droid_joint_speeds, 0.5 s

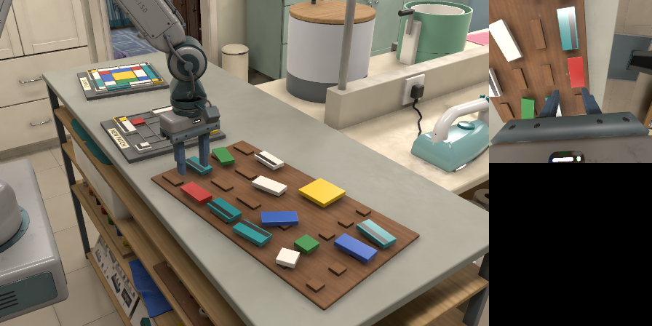R joints -35 29 -32 124 27 34 63, 463 56 66, 0 0 -100, -98 -18 0, 43. Torso joints 533. Base. Camera 158 -732 561, 41 76 -51, 88 -48 0

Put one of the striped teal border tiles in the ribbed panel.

[0.54, 0.07, 0.07, -0.07, 0.03, 0.00, -0.56, 0.61, 0.000, 0.000, 0.000, 0.000]
